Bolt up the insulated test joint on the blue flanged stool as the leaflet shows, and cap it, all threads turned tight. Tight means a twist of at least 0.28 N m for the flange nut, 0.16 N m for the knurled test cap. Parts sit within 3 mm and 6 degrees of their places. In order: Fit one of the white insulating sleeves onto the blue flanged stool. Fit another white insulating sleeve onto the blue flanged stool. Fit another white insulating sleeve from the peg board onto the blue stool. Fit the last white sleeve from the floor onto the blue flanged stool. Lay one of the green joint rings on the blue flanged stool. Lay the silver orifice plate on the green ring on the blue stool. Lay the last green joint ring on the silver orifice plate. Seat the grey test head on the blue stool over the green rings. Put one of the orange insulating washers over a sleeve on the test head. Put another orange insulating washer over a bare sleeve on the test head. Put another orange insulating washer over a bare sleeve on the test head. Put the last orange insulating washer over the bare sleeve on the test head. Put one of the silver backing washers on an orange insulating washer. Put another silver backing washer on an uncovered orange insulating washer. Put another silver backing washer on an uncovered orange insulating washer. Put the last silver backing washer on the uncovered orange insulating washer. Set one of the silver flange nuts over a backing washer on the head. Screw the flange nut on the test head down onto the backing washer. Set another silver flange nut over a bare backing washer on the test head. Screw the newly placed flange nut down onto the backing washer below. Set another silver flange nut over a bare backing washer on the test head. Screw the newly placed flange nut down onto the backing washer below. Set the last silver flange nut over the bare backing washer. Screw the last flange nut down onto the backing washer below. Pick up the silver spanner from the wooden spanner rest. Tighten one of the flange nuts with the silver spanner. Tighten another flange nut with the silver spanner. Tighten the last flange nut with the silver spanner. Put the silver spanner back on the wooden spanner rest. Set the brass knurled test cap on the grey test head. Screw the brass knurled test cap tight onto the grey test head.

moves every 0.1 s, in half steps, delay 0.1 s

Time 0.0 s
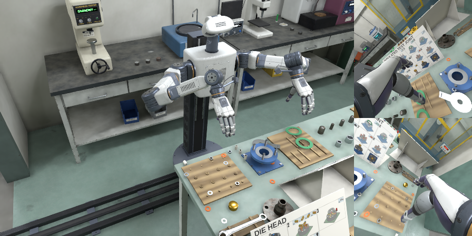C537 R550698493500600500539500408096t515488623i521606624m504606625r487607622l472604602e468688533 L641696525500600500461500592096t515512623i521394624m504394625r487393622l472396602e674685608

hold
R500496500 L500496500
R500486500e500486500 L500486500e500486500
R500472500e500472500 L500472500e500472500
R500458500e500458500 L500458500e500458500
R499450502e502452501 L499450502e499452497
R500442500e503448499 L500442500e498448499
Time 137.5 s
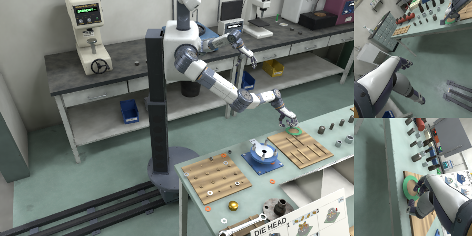C537 R663772571498594465595492471014t517527607i517568607m506543574r490540566l478539560e578702546 L617723683500600500405500530096t515512623i521394624m504394625r487393622l472396602e542715740

R498526490502500501500
R500514496
R500506496
Ri500500501
Rt500505500i500496501
hold
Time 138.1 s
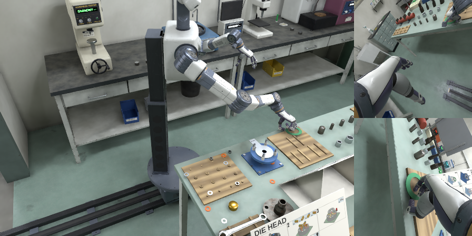C537 R663775570498594466595492471013t517527607i518567607m506543574r490540566l478539560e577703546 L616723683500600500405500530096t515512623i521394624m504394625r487393622l472396602e542715740

Ri500496501
Ri500496501
Rt500501500i500496501
Rt501502500i501495501
Rt501503500i501495500
Rt500503500i500495500
Rt500500499i500499500
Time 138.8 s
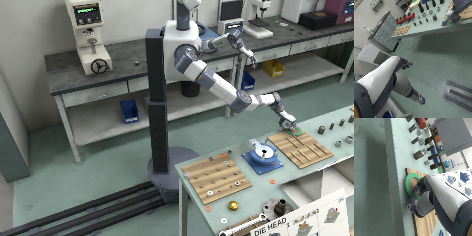C537 R663774570498594466595492471004t517533607i518560608m506543574r490540566l478539560e577703546 L616723683500600500405500530096t515512623i521394624m504394625r487393622l472396602e542715740

Rt500500498i500497499m500500499l501500499
Rt501503497i501495497m500500497r500501498l501500497
Rt501505497i501494497r500500497
Rm500500497r500500497l501500497
Rm500500497r500500497l501500497
Rm500500497r500500497
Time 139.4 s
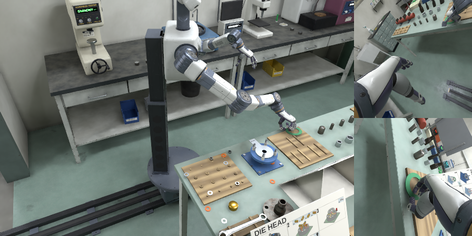C537 R663775570498594466595492471004t518533606i518560607m506544570r490540562l479539556e577703546 L616723683500600500405500530096t515512623i521394624m504394625r487393622l472396602e542715740

Rt500505498m500500497r500500497l500500498
Rm500500497r500500497l500500498
hold
R500496504m500500497r500501498l500501498
R499478511
R494454508500498500500t500504498i501495498m500501498
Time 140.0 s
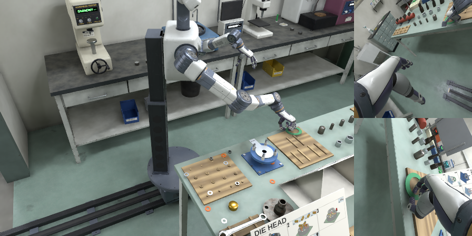C537 R663774570497594466595492471004t518533606i518560607m506544565r491540558l479540552e577703546 L616723683500600500405500530096t515512623i521394624m504394625r487393622l472396602e542715740

R481430493501494498500t500502499i501496499r499501499l500501499e496470445
R465422472503490499500i500497499m500501500r499502500l500501500
R450420452503488499500m500500501l500501501
R443422439504486500500t500503499i501496498
R438424435504484500500t500504498i501495497l500501500
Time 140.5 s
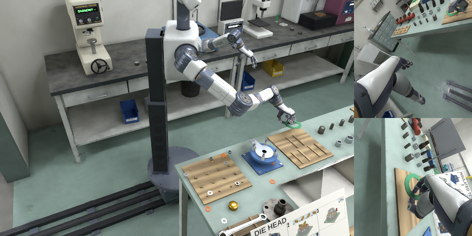C537 R654755563502595468597491479004t518533606i518560608m506544565r490542558l478541553e571695526 L617723683500600500405500530096t515512623i521394624m504394625r487393622l472396602e542715740

R436432434504484500500m500500499r500500499l500500499
R432444430502484501500t500505498i501494497l500500499e430454402
R428460423502484501500m500501498r500501498l500500499e420454408
R424476419504484500500e408456414
R421490415504486500500t500506497e399456420
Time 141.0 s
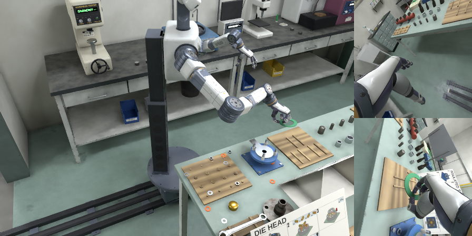C537 R638743546507595470599491492005t518533607i518559608m506545563r490543556l478542551e553684503 L617723683500600500405500530096t515512623i521394624m504394625r487393622l472396602e542715740

R419498415504486500500
R421502415504484500500t500505497i501495497
R419508415504484500500t500503498i501497498
R419512415504484502500t500502499m500499502r500499501l501500501
R419516415504486502500m500499503r500499502l501499502
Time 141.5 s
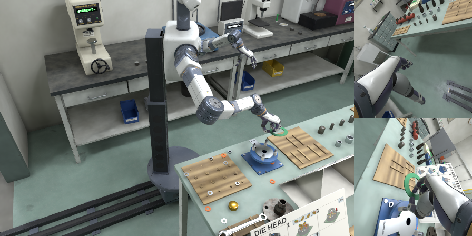C537 R618744526511596475599490505004t518533606i519560608m506545563r490543556l478542551e526672489 L617723683500600500405500530096t515512623i521394624m504394625r487393622l472396602e542715740

R424520419504486500500m500499503r500499503
R431520427504486500500i500497499
R444516440503488499500
R460512459502492501500
R477508478
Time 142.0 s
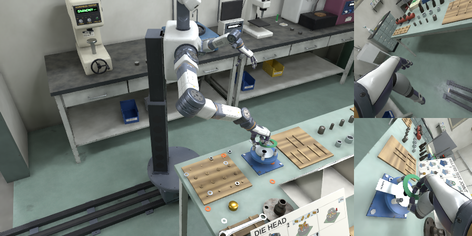C537 R602748510513597478598490515004t518533606i518560608m506544566r490542559l479541553e508661486 L616723683500600500405500530096t515512623i521394624m504394625r487393622l472396602e542715740

hold
R499500497
hold
hold
R500500500
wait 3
R500502500508500502500
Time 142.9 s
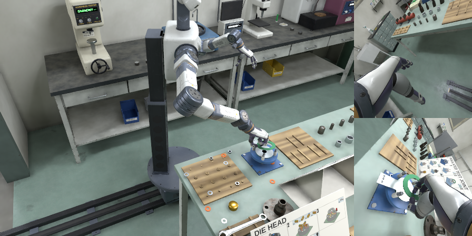C537 R601749509513597479598490515004t518533606i518560608m506544566r490542559l479541553e507660486 L617723683500600500405500530096t515512623i521394624m504394625r487393622l472396602e542715740

R500502500515500505500
R501504498523500509500
R503506499529500509500
R504512502529500509500
R504520502523500507500
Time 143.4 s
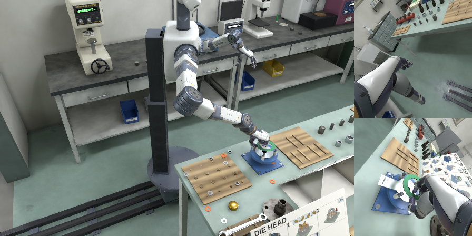C537 R601750509507600495599493514004t518533606i518560608m506544566r490542559l479541553e508660486 L617723683500600500405500530096t515512623i521394624m504394625r487393622l472396602e542715740

R502526501
R501530498
R500528500
R499526502
R498522499
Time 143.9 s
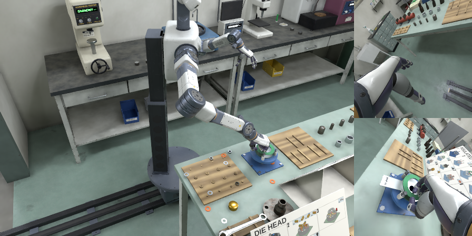C537 R602756510505600502599494514004t518533606i518560608m506544566r490542559l479541553e510663486 L617723683500600500405500530096t515512623i521394624m504394625r487393622l472396602e542715740

R500520500
R500512500
hold
Ri500496497l500500501
R500504500t500503499r500500499
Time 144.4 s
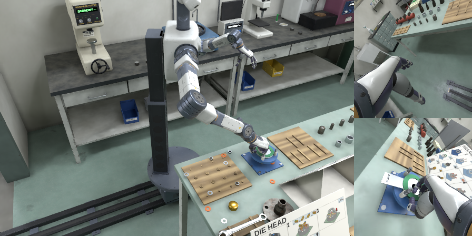C537 R602759510506600502599494514004t518533606i518560608m506544566r490542559l479541553e511664486 L616723683500600500405500530096t515512623i521394624m504394625r487393622l472396602e542715740

Ri501495497m500500499l500501499
Rt500502499i500498499l500500499
Rt500500499i500500501m500500501r500500501l501500500
Rt500498500i500503501m500500501r500500501l500500501
Rt500496500i499505500
